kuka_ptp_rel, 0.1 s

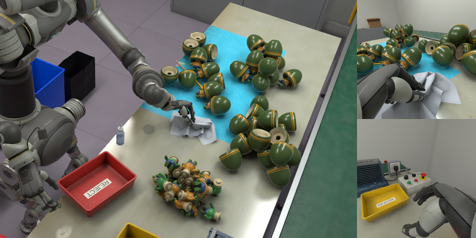R joints 144 100 -107 109 -118 52 -96, 639 -520 957, 47 33 -82, 58 -81 0, 50, tips 13 8 104, 20 70 106, 5 71 105, -8 33 55, -18 33 50. L joints 75 14 -50 90 -13 -104 126, 776 110 792, 57 -6 -82, -19 -98 -6, 0, tips 11 -34 106, 20 -42 105, 6 -44 107, -8 -34 55, -18 -33 50. Torso joints 122. Camera 1159 -1114 1959, -25 70 -67, 90 43 11

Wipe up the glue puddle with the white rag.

R: GRIP(50.2)
L: PTP_REL {A1 0.42, A2 1.46, A3 0.42, A4 4.49, A5 1.60, A6 -0.59, A7 -2.90}
L: SET_thumb({thumb_x -0.6, thumb_y 2.7, thumb_z 2.3})
L: SET_index({index_x 0.4, index_y -1.1, index_z 0.9})
L: SET_middle({middle_x 0.5, middle_y -1.5, middle_z 1.2})
L: SET_little({little_x 0.9, little_y 0.0, little_z -1.0})
